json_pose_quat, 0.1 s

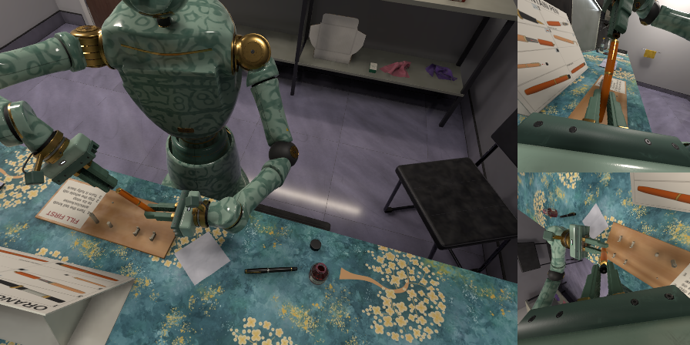R 564 -71 971, 5 57 -82, 32 -79 -53, 13. L 570 5 865, -5 -99 -9, -100 5 -2, 13. Base. Camera 969 280 1563, -62 0 -79, -4 100 3
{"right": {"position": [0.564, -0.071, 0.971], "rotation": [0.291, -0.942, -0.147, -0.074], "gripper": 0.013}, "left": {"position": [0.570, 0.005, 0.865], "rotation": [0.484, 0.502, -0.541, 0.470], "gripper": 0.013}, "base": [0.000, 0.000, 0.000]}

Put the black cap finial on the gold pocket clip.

{"right": {"position": [0.564, -0.071, 0.969], "rotation": [0.293, -0.942, -0.148, -0.076], "gripper": 0.009}, "left": {"rotation": [0.483, 0.503, -0.541, 0.470], "gripper": 0.001}}
